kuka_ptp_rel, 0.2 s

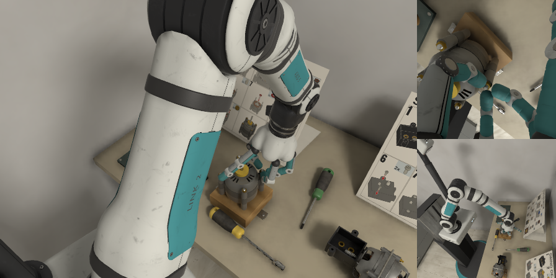R joints -19 30 113 14 46 99, 475 192 121, -18 13 -97, -3 -99 -12, 13, tips 0 -14 133, 105 -34 136, 9 11 133, -8 12 133, -104 -34 137. Torso joints 688. Base. Camera 70 -178 817, 39 57 -73, 79 -61 -6

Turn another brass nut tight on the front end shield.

PTP_REL {A1 -0.03, A2 -0.24, A3 0.31, A4 -0.13, A5 -0.44, A6 -19.34}
GRIP(12.9)
SET_index({index_x 2.4, index_y -0.6, index_z -2.5})
SET_little({little_x 1.9, little_y 1.4, little_z 1.3})
